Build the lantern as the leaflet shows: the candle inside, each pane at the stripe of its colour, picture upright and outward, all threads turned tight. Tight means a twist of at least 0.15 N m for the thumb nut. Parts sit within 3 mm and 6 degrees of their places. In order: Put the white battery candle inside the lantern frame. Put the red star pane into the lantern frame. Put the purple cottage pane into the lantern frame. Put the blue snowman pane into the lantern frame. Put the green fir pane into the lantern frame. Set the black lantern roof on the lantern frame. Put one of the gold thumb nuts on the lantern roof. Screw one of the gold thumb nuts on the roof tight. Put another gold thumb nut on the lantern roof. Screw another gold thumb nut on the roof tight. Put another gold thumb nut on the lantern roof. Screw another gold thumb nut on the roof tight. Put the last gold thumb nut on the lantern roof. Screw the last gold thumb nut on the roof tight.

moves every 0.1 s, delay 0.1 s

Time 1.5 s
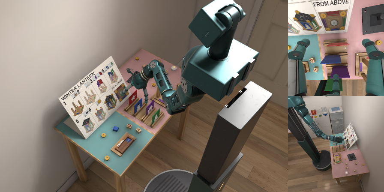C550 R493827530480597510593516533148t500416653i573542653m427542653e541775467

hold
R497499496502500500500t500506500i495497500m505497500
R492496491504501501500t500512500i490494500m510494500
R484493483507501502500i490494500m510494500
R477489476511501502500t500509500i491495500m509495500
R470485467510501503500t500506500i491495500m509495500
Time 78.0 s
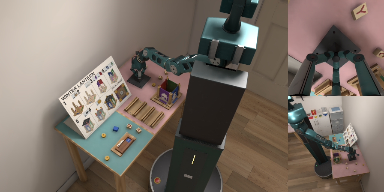C550 R496851587500600500592500460015t500485652i513508652m485509652e552772531

R503468497501500501500
R509469492505500504500
R516474485508501507500
R521476480510501509500
R526472475510501510500
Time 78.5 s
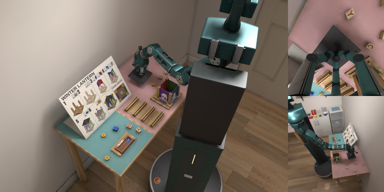C550 R499838584494600506591508460015t500485652i513508652m485509652e560782522

R530470471510501509500
R532469469507502507500
R532469469503502503500
R532469470499502499500
R531471471495502496500
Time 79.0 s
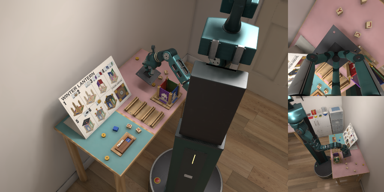C550 R515820568481596521588526460015t500485652i513508652m485509652e577793501

R531477470490502492500
R531484471487502489500
R527494475487502488500
R521503481489501490500
R511510490493501493500
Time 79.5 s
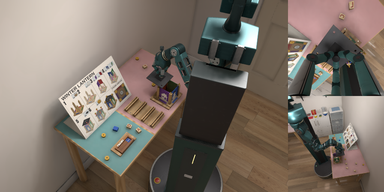C550 R530812554496600505589506454015t500485652i513508652m485509652e580794499

R504512496
R500508499499500499500
R500504500
hold
hold
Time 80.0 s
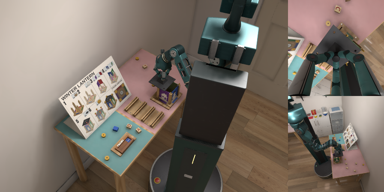C550 R532816552500600501588500453015t500485652i513508652m485509652e580794498

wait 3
R506499498
R514500496
R521500494
R524500493
R520501494
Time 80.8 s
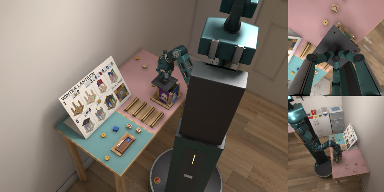C550 R537816551500600501588500453015t500485652i513508652m485509652e583794495

R513503496500499500500
R506505498
R502507499
R501507500
R500507500
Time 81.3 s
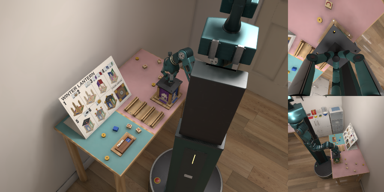C550 R543818548500600501589500454015t500485652i513508652m485509652e586795491

R500507500
R500506500
hold
R500501500t500519490i475486483m525485482
hold
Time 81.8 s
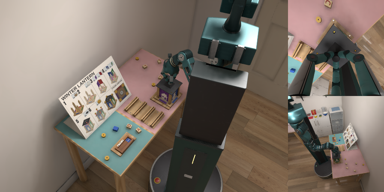C550 R543821549500600500589500454015t500485652i513508652m485509652e587795489

hold
R500502500
R500505500
R500506500
R500505500
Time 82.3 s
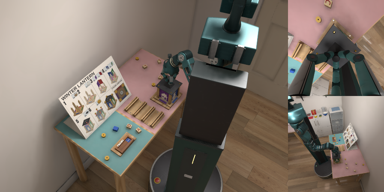C550 R543822549500600501589500454015t500485652i513508652m485509651e587795489

R500503500
hold
hold
hold
Rt500510496i487493493m513492493
Rt500501500i499500500m501500500
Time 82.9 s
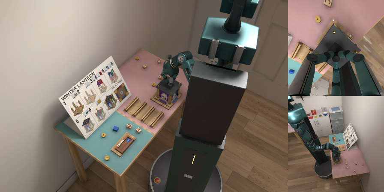C550 R543824549500600501589500454015t500485652i513508652m485509652e588795488

Rt500499500i501500500m499500500
Rt500499500i501501500m499501500
Rt500498499i501501499m499501499
Rt500498499i502501499m498501499
Rt500490500i509505500m492505500
hold
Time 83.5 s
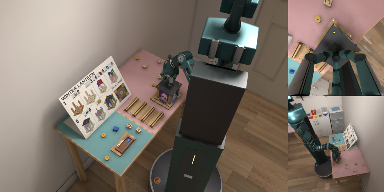C550 R543824549500600501589500454022t500481652i516509652m482510651e588795488

Rm494503501
Rt500497500
hold
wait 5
R500495500
R501488500
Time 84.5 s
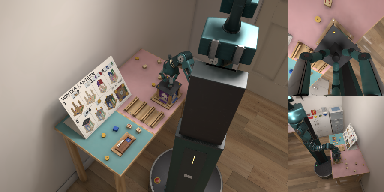C550 R543823549500600501589500454040t500472652i524514652m475514652e588795488

R501478501500499500500
R500469502500497501500
R501469507503489502500
R502478516508476502500
R504489523515464503500
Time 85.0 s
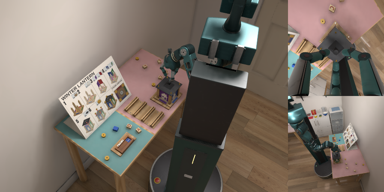C550 R544811551498600504593504464040t500472652i524514652m475514652e585794494

R505494527522458504500
R506496527528456503500
R506496527533457500500
R505497527535458495500
R504497528537460490500
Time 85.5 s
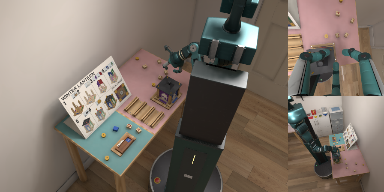C550 R546808565479589540592504539040t500472652i524514652m475514652e586794496

R503497530538462484500
R504497530538465479500
R504495530536467473500
R504495530534470468500
R503494531531471463500
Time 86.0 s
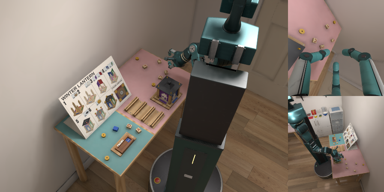C550 R548805581469561573543441568040t500472652i524514652m475514652e587794496

R503494532526472459500
R503494533521472456500
R503493534517473454500
R503492534511473453500
R503492533504472452500
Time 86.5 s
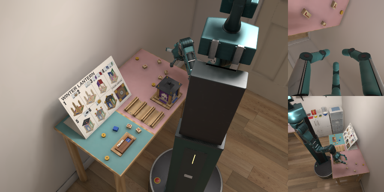C550 R550802596470552580466416542040t500472652i524514652m475514652e581792506

R503492532497470454500
R503492532491468456500
R502492531487466459500
R502492531484464462500
R503493530481461467500
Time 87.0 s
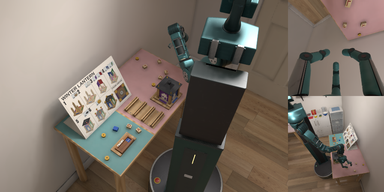C550 R552799614482580557402478499040t500472652i524514652m475514652e570783526

R503493530478459472500
R503494529477459477500
R503494527477461482500
R502497523481465488500
R502499520486469493500
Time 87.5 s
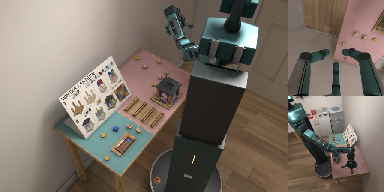C550 R554797627497599512423505436040t500472652i524514652m475514652e565763548

R501503514491477497500
R500507508496486499500
R499509503499494500500
hold
hold
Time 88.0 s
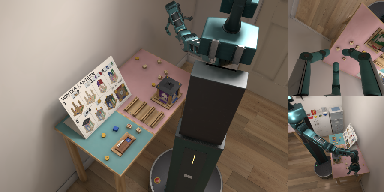C550 R554799632501600499445500416040t500472652i524514652m475514652e565754556

hold
hold
B501500504
B506500515
B513500532
R499501501 B520501549
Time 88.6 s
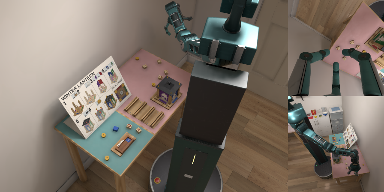C550 R552799632500600500446500416040t500472652i524514652m475514652e564754556

R498502502 B525501562
R498502502499499500500 B529502570
B531502574
B531502573
B528502567
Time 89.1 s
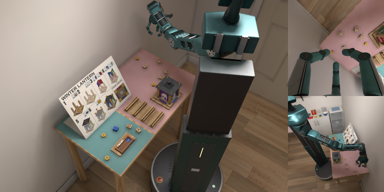C550 R520799634500600499466499406040t500472652i524514652m475514652e548754563

B524501558
B518501545
B512501529
hold
R503499499
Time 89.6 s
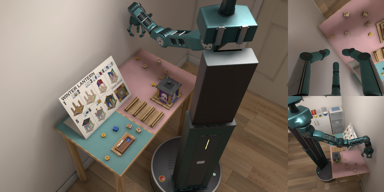C550 R492800631500600499485499401040t500472652i524514652m475514652e533754566

hold
hold
hold
R499500501500501500500
hold
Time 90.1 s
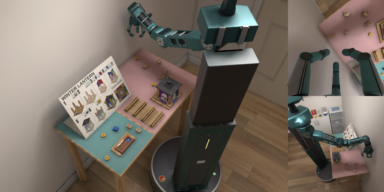C550 R493799631500600499485499401040t500472652i524514652m475514652e534754566

hold
hold
hold
R500503500e500503500
R500509500e500509500
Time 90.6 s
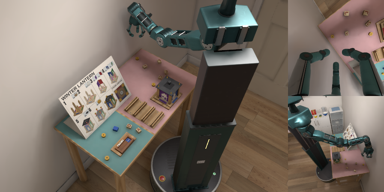C550 R493799631500600499484500401040t500472652i524514652m475514652e534754566

R500515500e500515500
R500519500e500519500
R500524500e500522500
R500527500e501523500
R500527500e501523500
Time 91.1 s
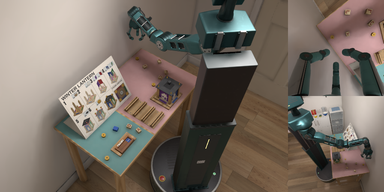C550 R493806631500600499484499401040t500472652i524514652m475514652e534761566

R500523500e500522500
R500520500e500522500
R500520500e500522500
R500522500e500522500
R500523500e500522500
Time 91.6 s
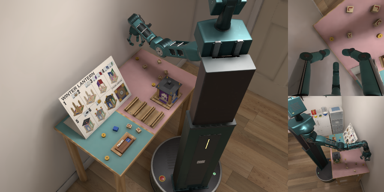C550 R493819631500600499484499401040t500472652i524514652m475514652e534773566

R500521500e500522500
R500521500e500522500
R500521500e500522500
R501522500e500522500
R501521500e500522500
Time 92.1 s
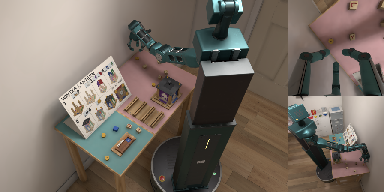C550 R492831631500600499484499401040t500472652i524514652m475514652e534784566

R500522500e500522500
R500522500e500522500
R500522500e500522500
R500522500e500522500
R500520500e500522500
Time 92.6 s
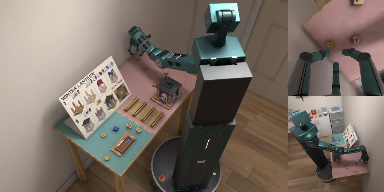C550 R493842631500600499484499401040t500472652i524514652m475514652e534795566

R500516500e499521501
R500510500e499515501
hold
hold
hold
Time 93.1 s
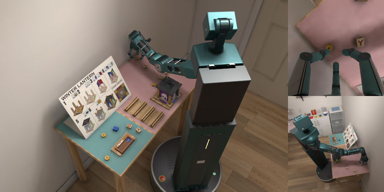C550 R493849631500600499484499401040t500472652i524514652m475514652e534804566

hold
hold
hold
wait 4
R500505506
R501510512500499500500
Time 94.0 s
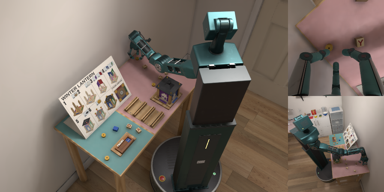C550 R493849631500600499484499401040t500472652i524514652m475514652e534804566

R501516516
R501519515501499501500
R500518510
R500516504
R500509501
